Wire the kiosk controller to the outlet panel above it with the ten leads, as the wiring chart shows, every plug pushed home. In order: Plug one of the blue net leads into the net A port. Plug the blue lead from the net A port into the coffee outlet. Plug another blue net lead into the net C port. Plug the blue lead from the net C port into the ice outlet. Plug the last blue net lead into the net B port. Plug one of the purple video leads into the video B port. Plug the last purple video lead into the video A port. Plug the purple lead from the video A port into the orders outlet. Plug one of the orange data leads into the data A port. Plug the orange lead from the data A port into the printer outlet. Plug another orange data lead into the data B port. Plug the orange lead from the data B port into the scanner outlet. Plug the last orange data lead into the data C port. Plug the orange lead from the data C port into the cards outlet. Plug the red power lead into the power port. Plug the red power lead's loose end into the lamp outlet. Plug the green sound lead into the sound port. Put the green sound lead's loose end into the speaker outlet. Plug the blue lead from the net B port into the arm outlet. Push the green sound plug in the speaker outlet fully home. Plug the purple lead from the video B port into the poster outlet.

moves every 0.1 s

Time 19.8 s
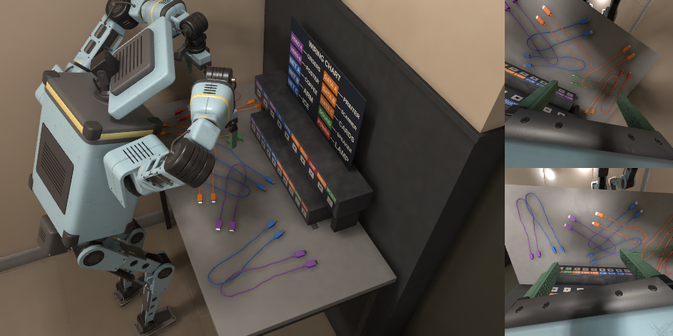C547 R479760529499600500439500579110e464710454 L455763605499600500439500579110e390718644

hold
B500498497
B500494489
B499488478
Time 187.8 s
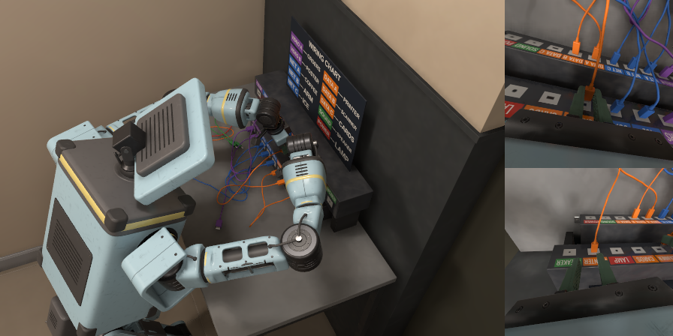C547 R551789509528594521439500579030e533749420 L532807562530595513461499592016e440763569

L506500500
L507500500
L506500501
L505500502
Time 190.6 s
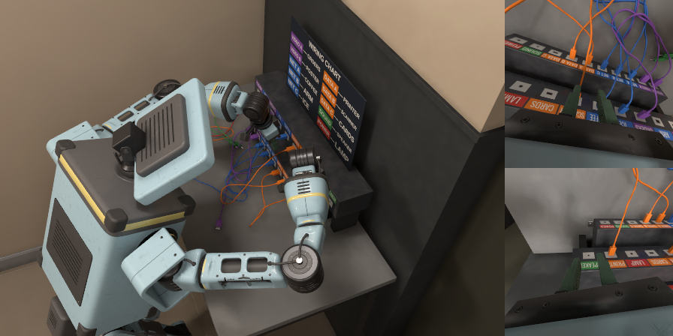C547 R552788494528594521439500579030e532751407 L519799561529594517450500586030e433759577

R501501490 L451510522499474501500e468502528
R500501497 L452512528499470501500e469501524
L454513531500468501500
L455513533500467500500
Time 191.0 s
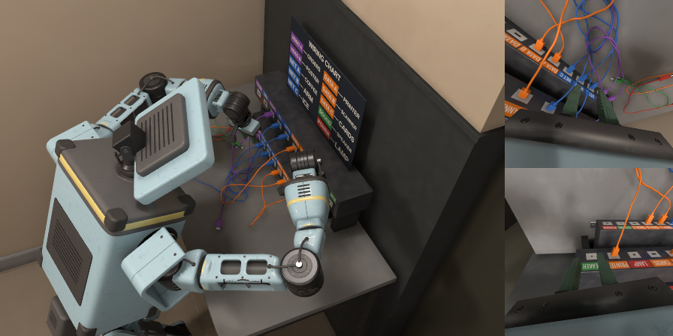C547 R552789492527594521439500579030e532751404 L499804573519594527417500556030e419760588

L454513531500467500500
L453512529500469501500
L452512527500470501500e467504515
L452511526500470501500
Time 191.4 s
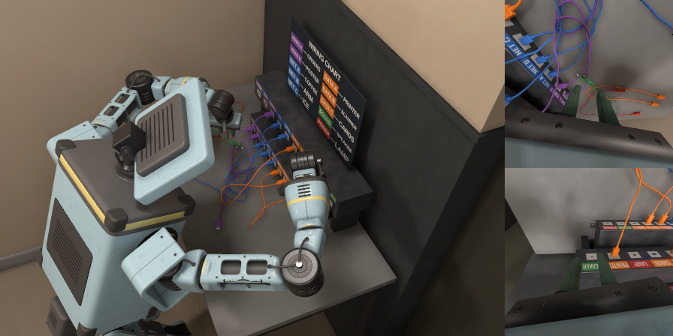C547 R552789492527594521439500579030e532751404 L478810586504594533401500512030e406763595

L452511526500470501500
L452511525500470500500
L451511525500470500500
L451511525499470501500e463504507
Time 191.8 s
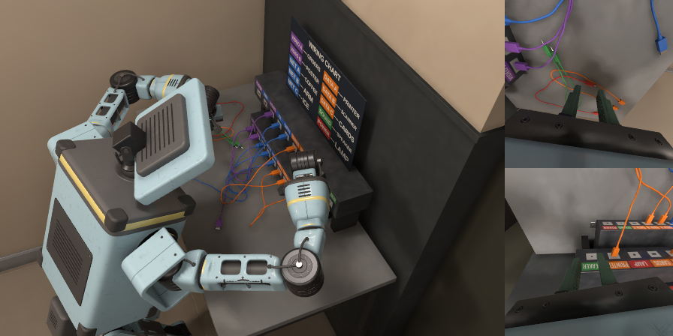C547 R552789492527594521439500579030e532751404 L457814597489594531406500467030e390766600

L452511524499470501500e463503505
L453511524500470500500e463505503
L453511524500470500500e463505501
L453512524500470501500e465505499
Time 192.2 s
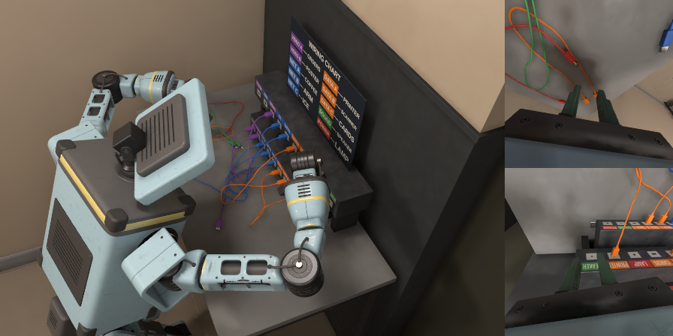C547 R552788492527594521439500579030e532751404 L436819607477595523430500429030e374768601

L453511523500470501500e464504497
L453512523500471501500
L455513522500472501500
L460516520500474501500
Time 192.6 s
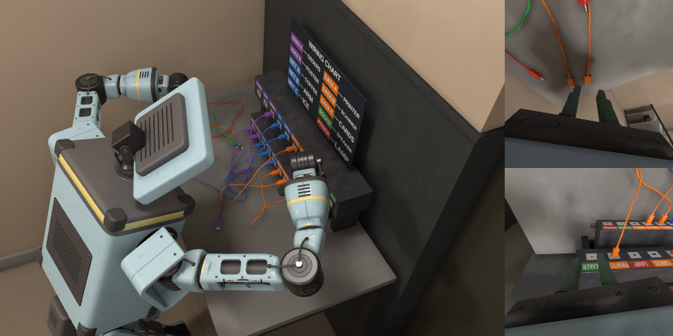C547 R552789492527594521439500579030e532751404 L416825617468594510467499406030e359770600

L474518513500483500500
L488520506500493500500
L497513502501498500500
L500505500
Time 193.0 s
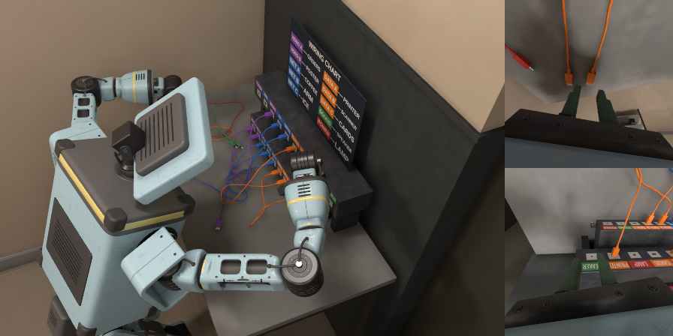C547 R552789492527594521439500579030e532751404 L411831620467594507478500402030e354772598

hold
hold
L500508500
L501516499
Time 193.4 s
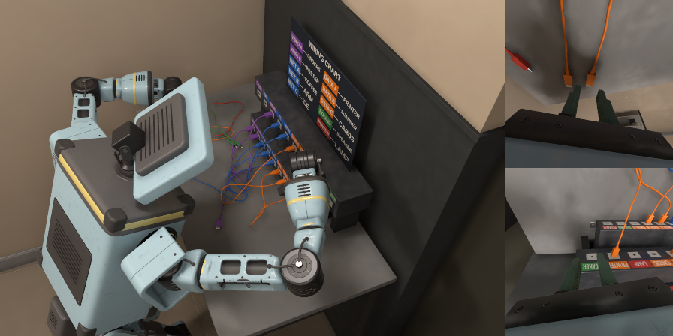C547 R552789492527594521439500579030e532751404 L411834620467594507478500402030e354772598

L501520499
L500521500
L500519500
L500515500
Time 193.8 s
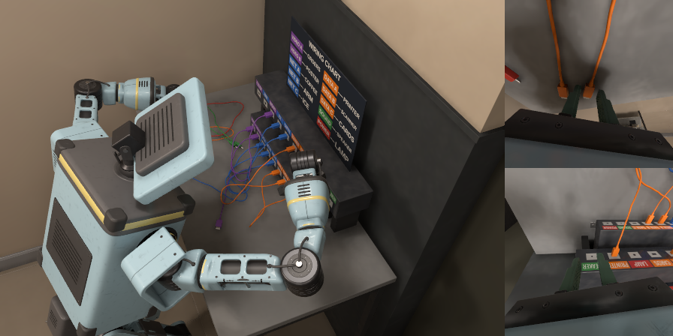C547 R552789492527594521439500579030e532751404 L411842619467594507478500402030e355775598

L500508500
hold
hold
L500501500500501500470
hold
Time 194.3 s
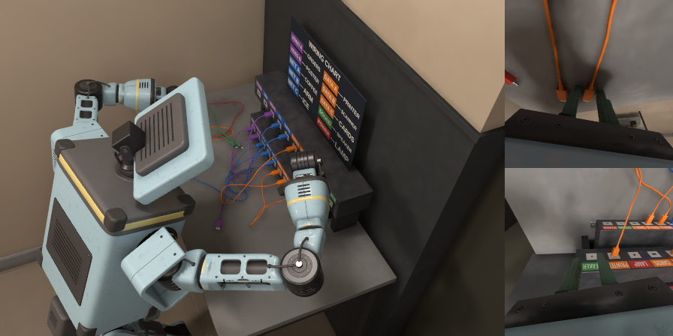C547 R552789492527594521439500579030e532751404 L411843619467594507477500403025e355776598

hold
hold
hold
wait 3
L500489500
